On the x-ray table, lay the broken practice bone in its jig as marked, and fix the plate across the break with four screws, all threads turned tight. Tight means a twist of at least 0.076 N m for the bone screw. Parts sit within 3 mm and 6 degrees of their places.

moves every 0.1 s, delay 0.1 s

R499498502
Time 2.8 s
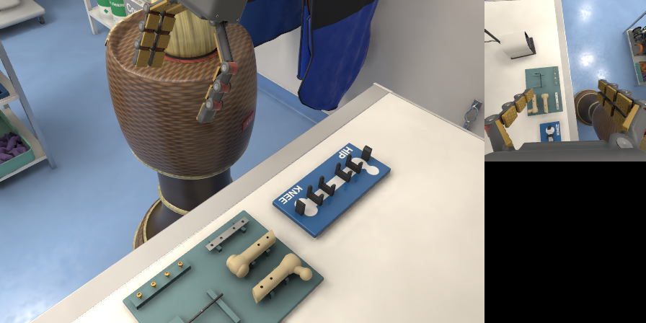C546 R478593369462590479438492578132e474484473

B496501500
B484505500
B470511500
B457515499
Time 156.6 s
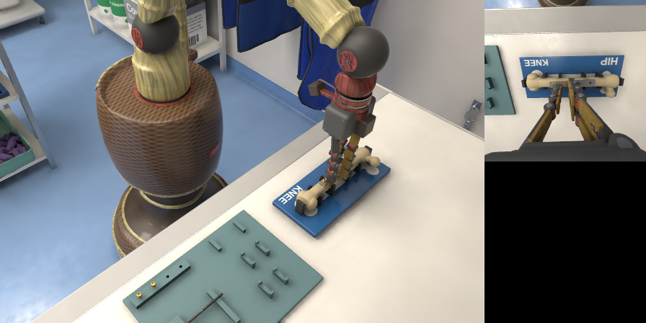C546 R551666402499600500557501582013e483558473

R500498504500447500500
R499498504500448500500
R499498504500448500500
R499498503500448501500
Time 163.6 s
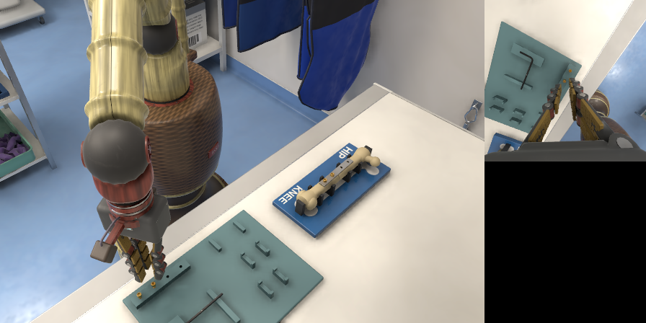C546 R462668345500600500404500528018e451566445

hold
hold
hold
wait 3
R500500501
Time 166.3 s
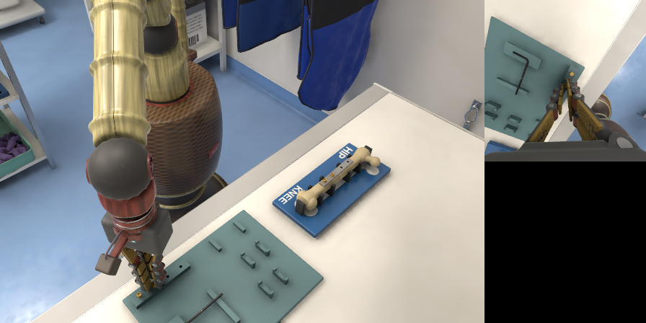C546 R463675345501600500404501528007e451568443

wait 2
R500496502
R500492502
R501485503499499500500
R504479504497499500500
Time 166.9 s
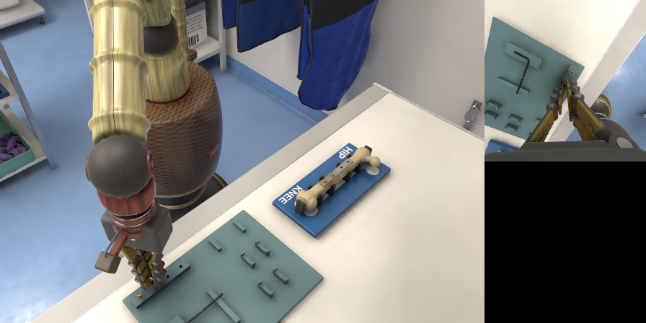C546 R463672345501600500404501528007e451567444

R512474510494497500500
R521470516490495499500
R533470524485492498500
R541473530483490497500
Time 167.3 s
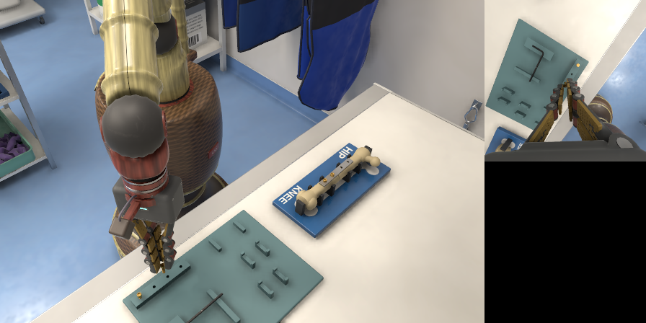C546 R472661350502599485402506521007e453557459

R547479534483489496500
R549483535485488496500
R551487536489487497500
R551489537493487498500
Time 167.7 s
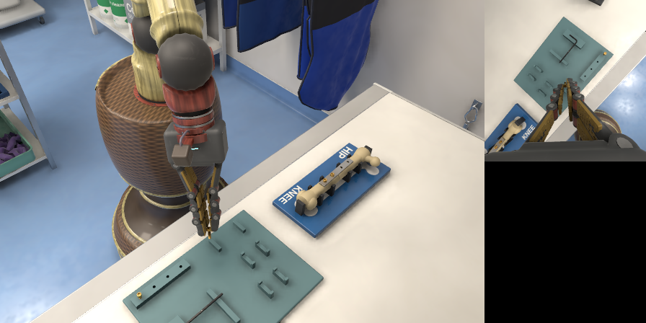C546 R493654365511593465401512501007e454548481

R552492537498486499500
R552494538500486500500
R552496538501486500500
R552496538502486501500
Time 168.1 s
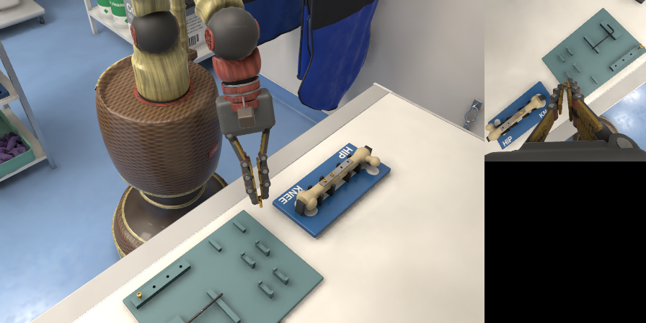C546 R515652380517592465402511482007e457546489

R552498538505485503500
R552500538509485506500
R551503538513486509500
R550506538515486512500
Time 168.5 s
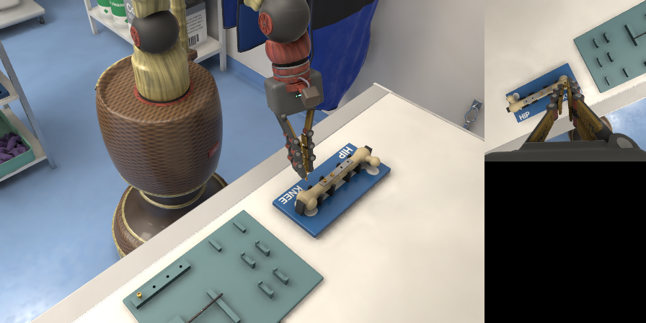C546 R537652396515596478407506463007e465547488

R545509535515487512500
R538512530514489512500
R526512521510492509500
R515512512506496505500
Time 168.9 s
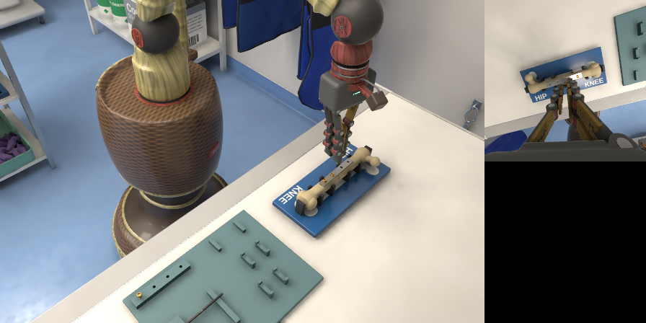C546 R553657408500600498414499449007e481553479

R505507505503498502500
R500504502
hold
hold
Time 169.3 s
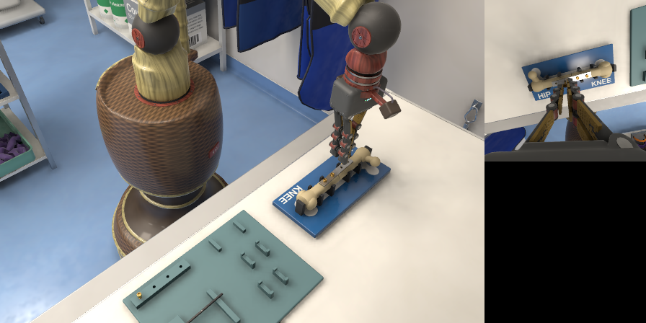C546 R555660409498600500415499447007e483555478

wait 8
R499499501
R499500501
R500501501500501499500
R500502501
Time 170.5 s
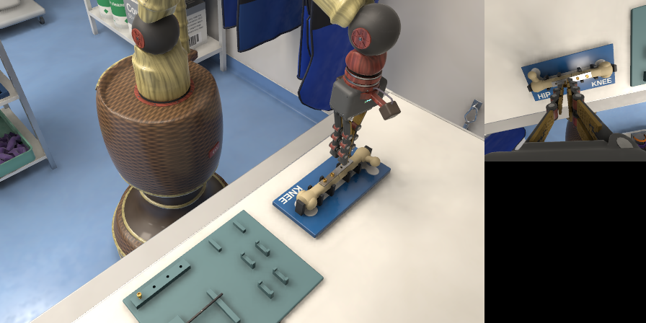C546 R555661409498600500415499448007e483555478

R499502501
R499503501
R499503501
R500502501
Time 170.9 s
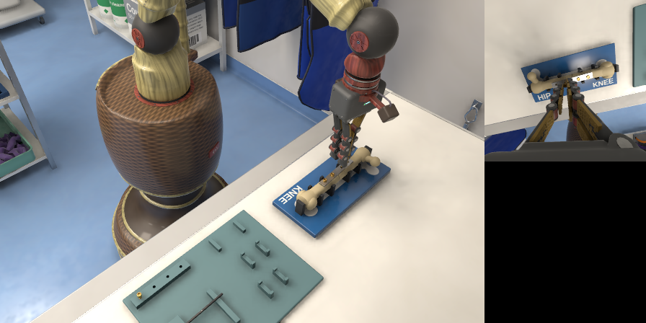C546 R555662409499600500414499448007e484556477

R500501501
R500500501
R500501501
R500501501
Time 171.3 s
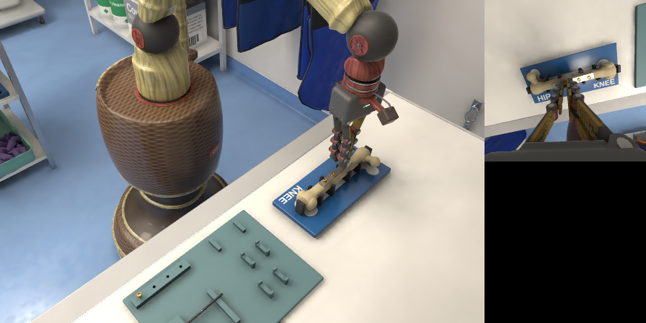C546 R555663409499600500414499448007e484556477

R500502501
R499502501
R499502501
R499502501
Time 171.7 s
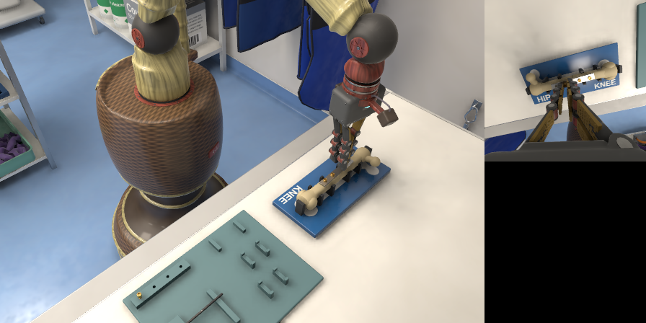C546 R555665409499600500414499448007e484556477

hold
R499500501
hold
hold
R501499501500525500500
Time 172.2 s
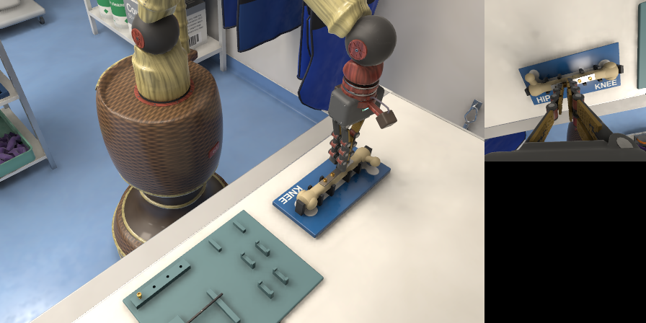C546 R555665409499600500414500448007e484556477

R502499502500549500500
R502499501500560500500
R502499501500561499500
R502499500500561499500
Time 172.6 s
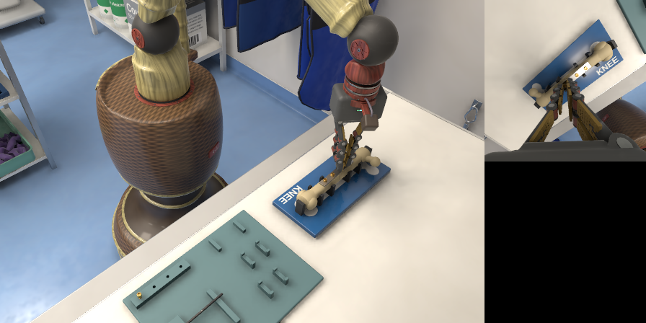C546 R556665410499600500401499513007e485557477

R502499500500561500500
R501499499500561500500
R501499499500561500500
R500499498500561499500
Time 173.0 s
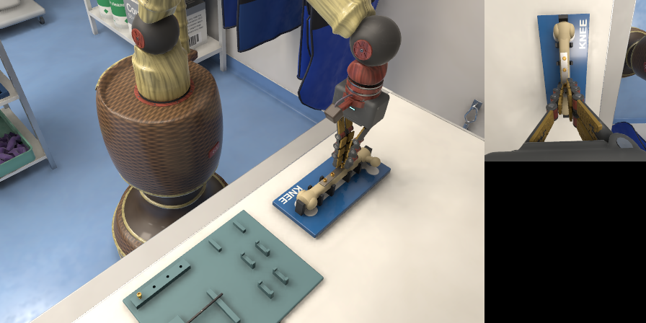C546 R557666409499600500448500586007e486557476

R500499498500560499500
R499499498500560499500
R498499498501561500500
R498499498501561500500
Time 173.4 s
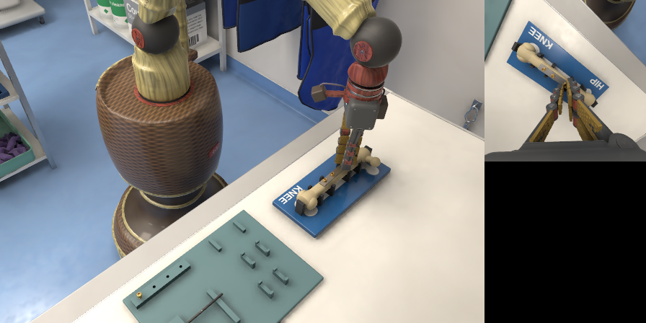C546 R557666408499600500533500594007e486558475

R498499499500561500500
R497499499499561500500
R497499500500561499500
R497499500500561499500
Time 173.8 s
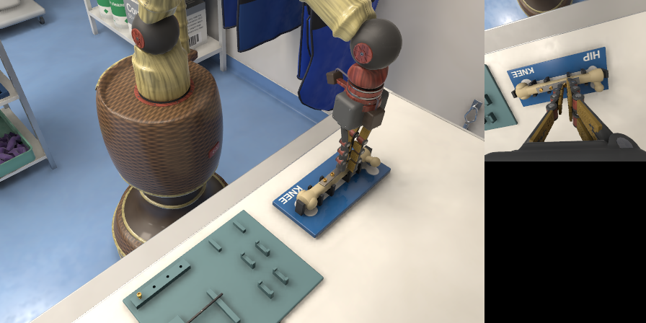C546 R556666407499600500594501533007e485558475

R497499501500561500500
R497499502500561500500
R497499502500557500510
R498499502500536500507
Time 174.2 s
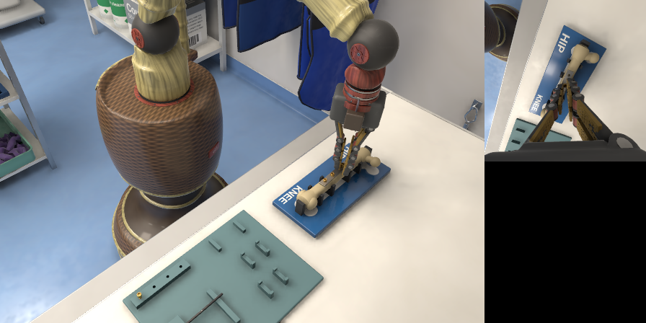C546 R555666407499600501586501448007e485557475

R499499502500514500500
hold
hold
R499497500
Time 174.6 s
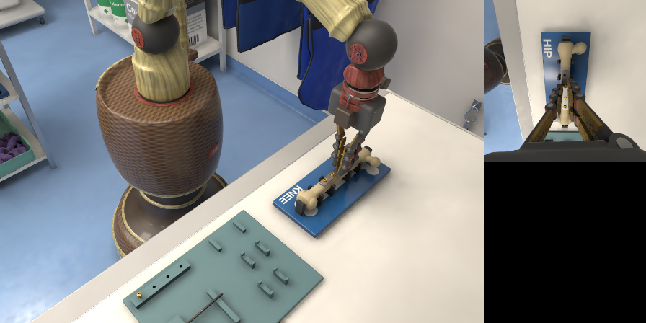C546 R555666407499600501572501431016e485557475

R499497500499496500500
R500498499499475500500
R501499499500453500500
R502499499500441500500
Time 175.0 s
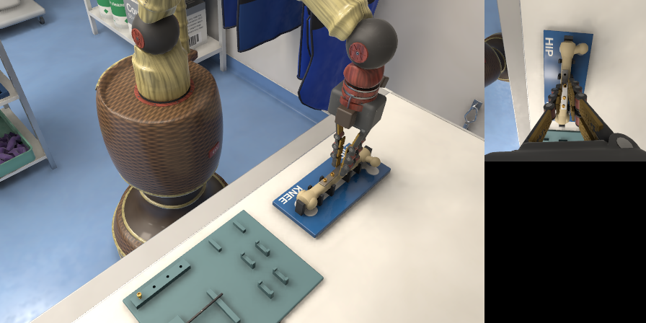C546 R555666407499600500587501450014e485557475

R503498500500439500500
R503498501500439500500
R502498502500439500500
R502498503500439500500
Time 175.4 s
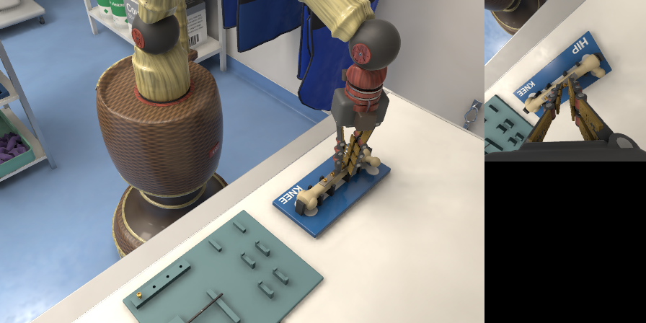C546 R556666407499600500594501535014e486558475

R502498503500439500500
R501498504500439500500
R500499504500439500500
R500498504500439500500
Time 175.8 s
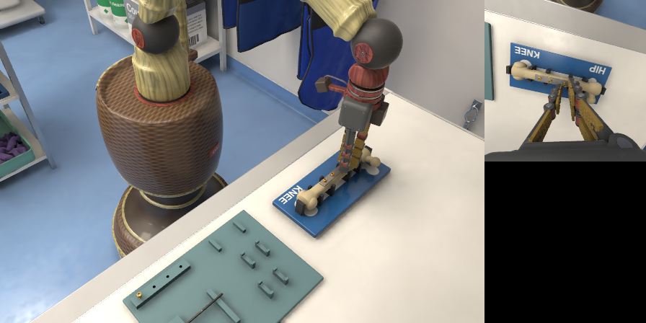C546 R557666408499600501531500595014e486558475

R499498504500439500500
R499498504499439500500
R498499504499440500500
R497498503500440500500
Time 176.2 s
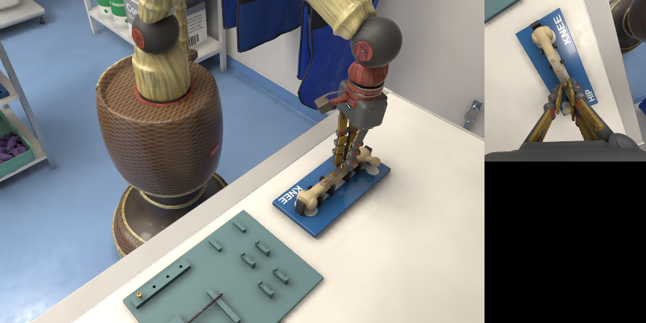C546 R557666409499600500446500584014e485557477

R496498502500439500500
R496498501500439500500
R496499501500439500500
R496499501500439500500
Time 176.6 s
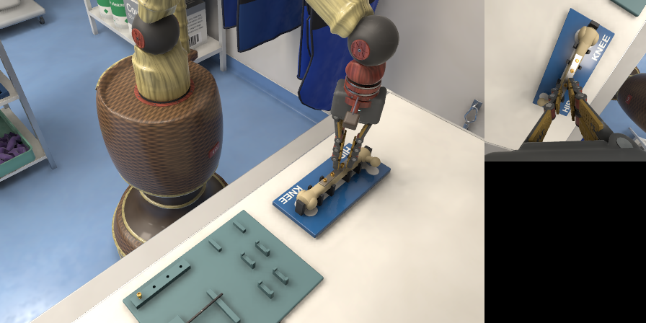C546 R556666410499600500401499511014e485557477

R496498500500443500500
R497498500499464500500
R498498501499486500500
hold
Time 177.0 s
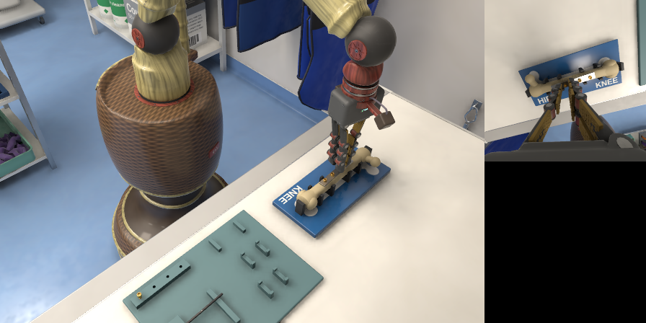C546 R555666410499600500414500448014e484556477

R500498501
hold
hold
R499498500500500500486
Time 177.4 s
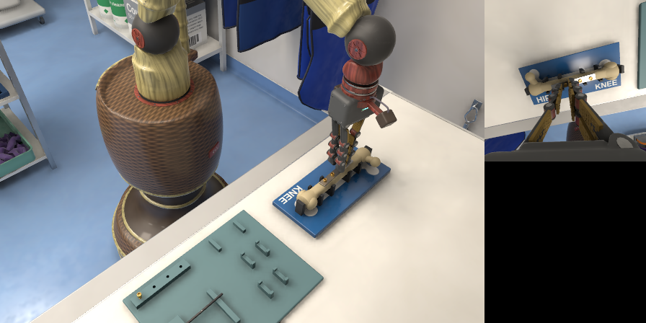C546 R555666410499600500415499448014e484556477

hold
hold
hold
hold
hold
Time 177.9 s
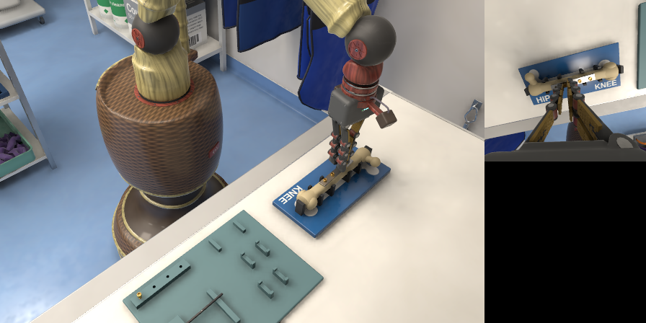C546 R555666410499600500415499448008e484557477

hold
hold
R500499502500514500500
R501499502500537500500
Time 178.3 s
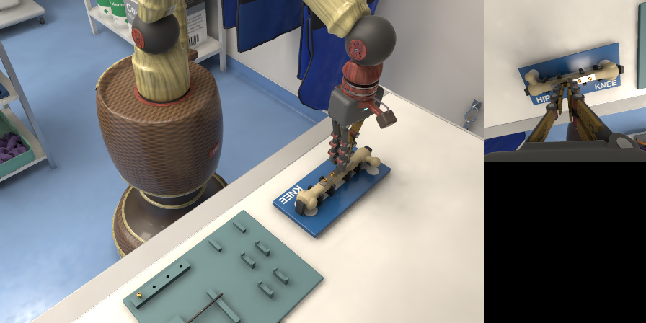C546 R555666410499600500411499454007e484557477

R503498502500554500500
R503498501500560499500
R503499501500561499500
R503499500501561499500
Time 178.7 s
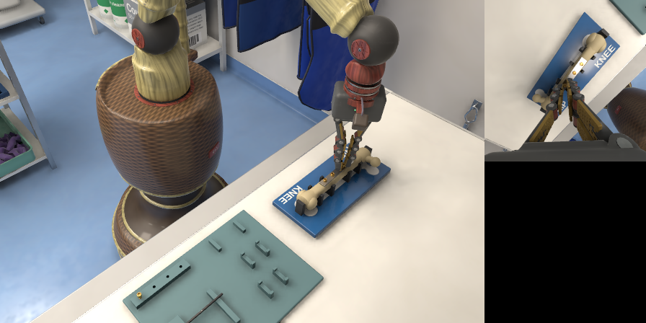C546 R556666410499600500406499535007e485557477

R502499499501561499500
R502499499500561499500
R502499498500561500500
R501499498500561500500
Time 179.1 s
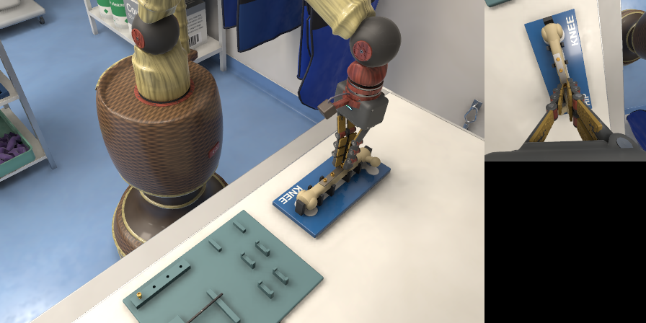C546 R557666409499600500468500595007e486558476

R500499498500561499500
R499499498500560499500
R499499498500560499500
R498499498500561500500
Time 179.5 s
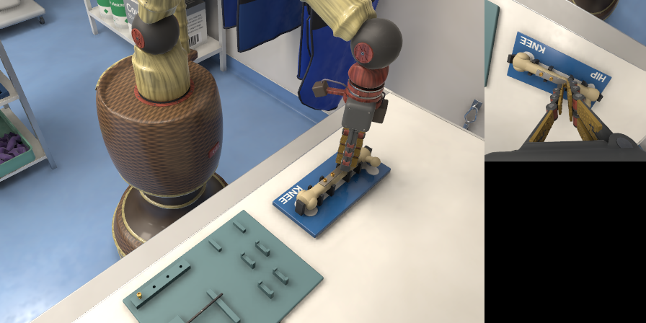C546 R557666407499600500553500585007e486558475

R497499499500561500500
R497499499500561500500
R496499500500561499500
R496499501499561500500
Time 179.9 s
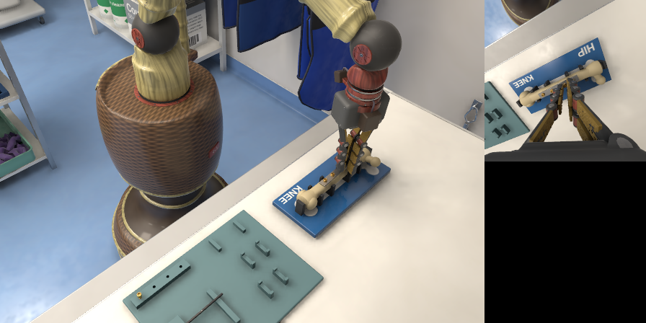C546 R556666407499600501599501512007e485558475

R496499501499561500500
R496499502500561500500
R497499502500548499510
R498499502500524500507
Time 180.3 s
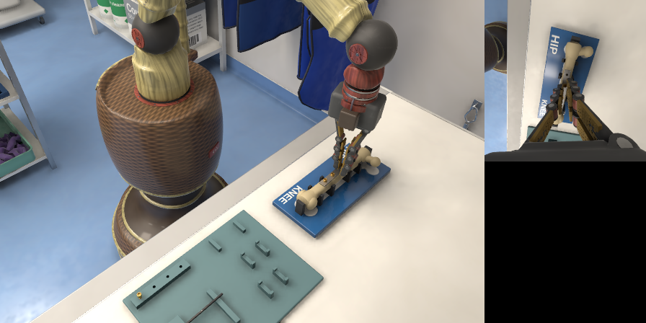C546 R555666407500600500576500435007e485557476

hold
hold
R499498500
hold
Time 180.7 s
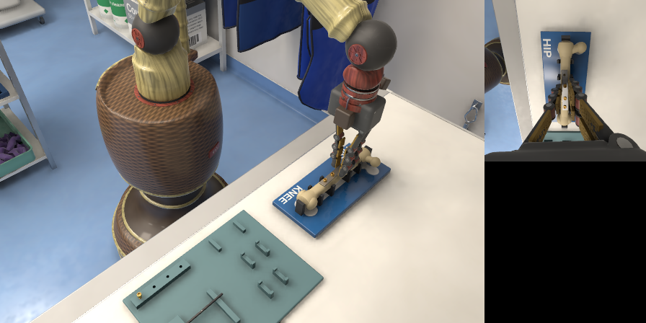C546 R555666407499600500572501431014e485557476

R500497500500487500500
R501498500500463500500
R502499500500446500500
R503499500500440500500
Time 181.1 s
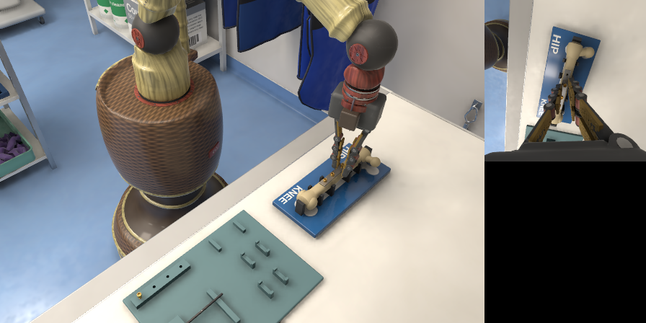C546 R555666407499600500595501470014e485558475

R503498500500439500500
R502498501500439500500
R502498502500439500500
R502498503500439500500
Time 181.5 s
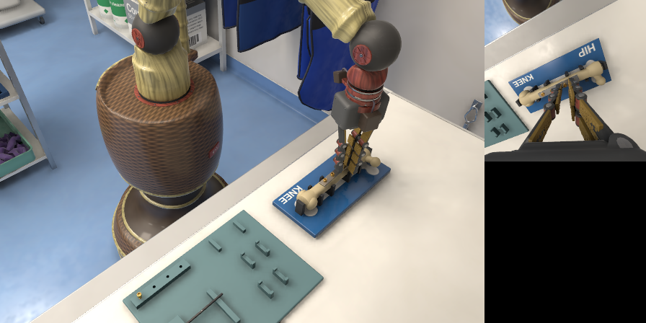C546 R556666407499600501589501545014e486558475

R502498503500439500500
R501498504500439500500
R500498504500439500500
R499498504500439500500
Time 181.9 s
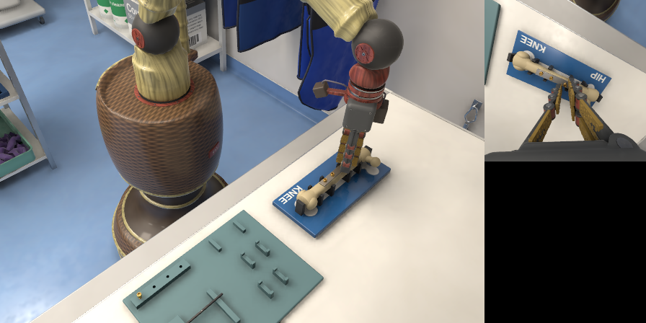C546 R557666408499600501510500600014e486558475

R499499504500439500500
R498499504500439500500
R497499504500440500500
R497498503500440500500
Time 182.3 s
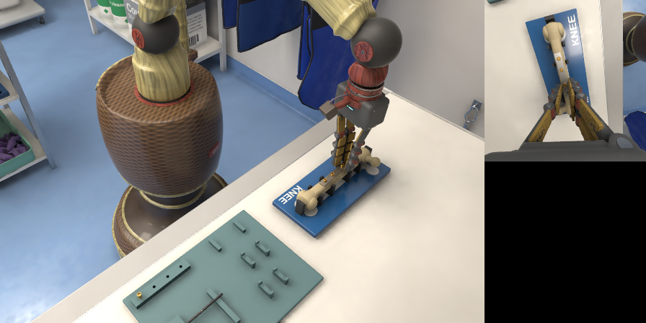C546 R557666409499600500437499578014e486558476

R497498502500439500500
R496498501500439500500
R495498501500439500500
R496498500500439500500
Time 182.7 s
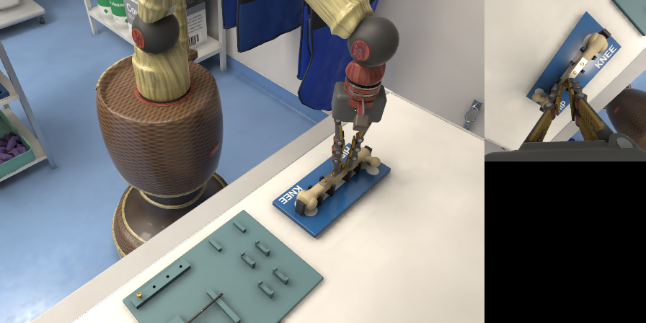C546 R556666410499600500401499489014e485557477

R497498500500452500500
R498499500500476500500
Re503497497
hold
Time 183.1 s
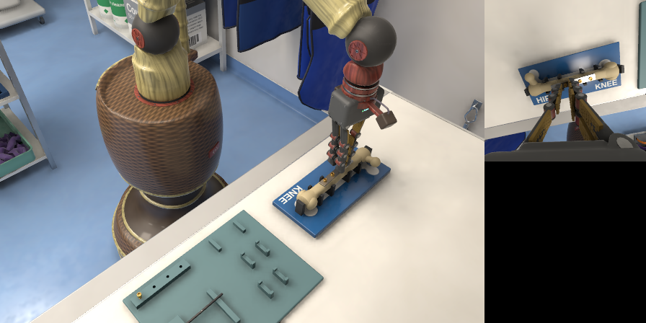C546 R555666410499600500415499448014e484556477

hold
hold
R499498501500500500486
hold
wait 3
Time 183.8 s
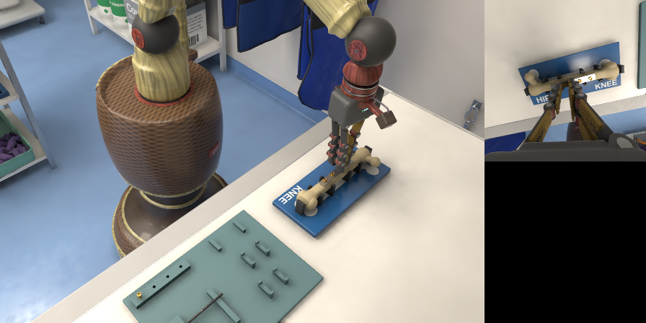C546 R555666410499600500415499448012e484556477

hold
hold
hold
R500498501500513499500
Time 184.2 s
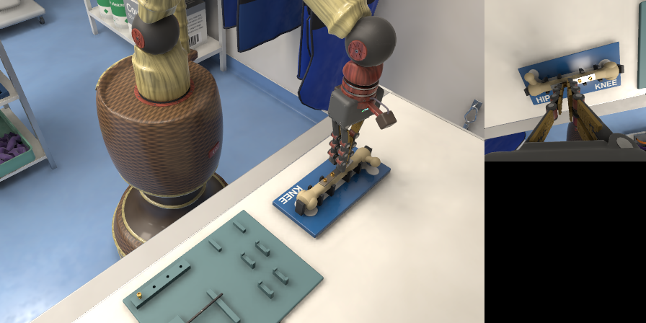C546 R555666410499600500415499448007e484556477

R501498502500537499500
R502499502500554500500
R503499501500560500500
R503499500500561500500
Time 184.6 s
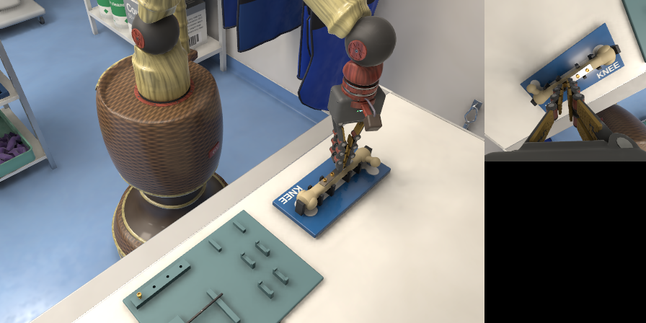C546 R556666410499600500400499502007e485556477

R503498500500561499500
R502498499500561499500
R502499498500561499500
R501499498500561500500
